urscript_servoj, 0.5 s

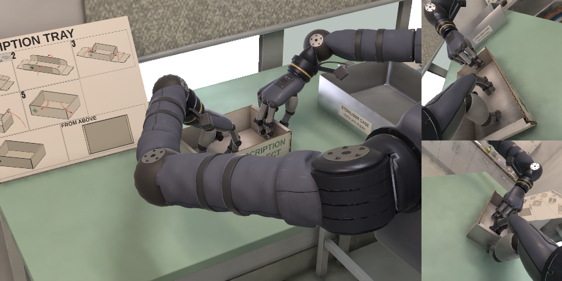R joints 78 28 -89 64 126 -59 -69, 599 -57 36, -1 16 -99, -1 99 16, 13, tips 15 35 122, 24 63 125, 5 64 125, -9 42 54, -22 42 51. L joints 70 28 -74 66 103 -68 -60, 602 95 17, 0 0 -100, -2 100 -1, 45, tips 14 -17 124, 24 -79 125, 6 -76 124, -10 -40 63, -21 -39 57. Torso joints 678. Base. Camera -472 783 882, 71 -44 -54, -54 -84 -1
servoj([1.3670, 0.4800, -1.5545, 1.1192, 2.1971, -1.0300, -1.2044]) # right
rq_move(219) # right
set_thumb([0.015, 0.035, 0.122]) # right
set_index([0.024, 0.063, 0.125]) # right
set_middle([0.005, 0.064, 0.125]) # right
set_ring([-0.009, 0.042, 0.054]) # right
set_little([-0.022, 0.042, 0.051]) # right
servoj([1.2250, 0.4933, -1.2855, 1.1487, 1.8002, -1.1822, -1.0485]) # left
rq_move(135) # left
set_thumb([0.014, -0.017, 0.124]) # left
set_index([0.024, -0.079, 0.125]) # left
set_middle([0.006, -0.076, 0.124]) # left
set_ring([-0.010, -0.040, 0.063]) # left
set_little([-0.021, -0.039, 0.057]) # left
set_torso([0.678])
set_base([0.000, 0.000, 0.0000])

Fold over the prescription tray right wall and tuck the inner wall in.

servoj([1.4146, 0.4729, -1.5907, 1.1538, 2.1379, -1.0339, -1.1285]) # right
rq_move(94) # right
set_thumb([0.015, 0.009, 0.124]) # right
set_index([0.024, 0.084, 0.126]) # right
set_middle([0.006, 0.083, 0.126]) # right
set_ring([-0.010, 0.041, 0.071]) # right
set_little([-0.022, 0.040, 0.058]) # right
servoj([1.2122, 0.4876, -1.2887, 1.1303, 1.8013, -1.1795, -1.0645]) # left
rq_move(137) # left
set_thumb([0.015, -0.018, 0.124]) # left
set_index([0.024, -0.078, 0.125]) # left
set_middle([0.006, -0.077, 0.125]) # left
set_ring([-0.010, -0.041, 0.061]) # left
set_little([-0.020, -0.040, 0.055]) # left
set_base([0.000, 0.000, -0.0004])
